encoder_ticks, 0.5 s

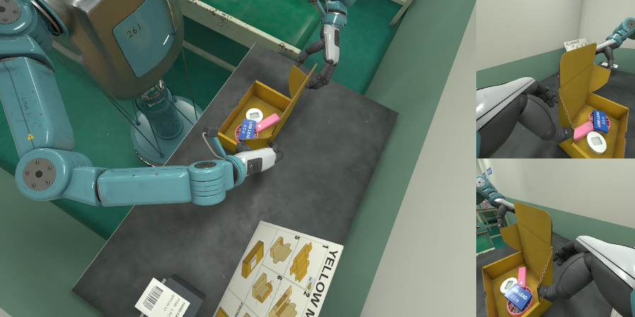R joints 78 43 -70 80 110 -52 8, 572 -126 994, -30 57 -77, 88 47 0, 57, tips 15 10 124, 21 82 126, 5 82 125. L joints 60 25 -25 72 81 -82 3, 579 137 994, -34 -55 -77, -85 53 0, 57, tips 15 -10 125, 21 -82 125, 4 -82 125. Torso joints 295. Base. Camera 634 -367 1581, -14 30 -94, 86 51 4
2939,2538,1251,2954,3299,1452,2139,57,15,10,124,21,82,126,5,82,125,2726,2337,1763,2871,2970,1119,2082,57,15,-10,125,21,-82,125,4,-82,125,295,0,0,2048

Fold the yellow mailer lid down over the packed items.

2905,2589,1214,3156,3112,1636,2251,47,15,19,124,21,78,125,5,79,125,2598,2358,1774,3097,2904,1238,2105,38,16,-25,123,21,-73,124,4,-78,124,295,0,0,2048
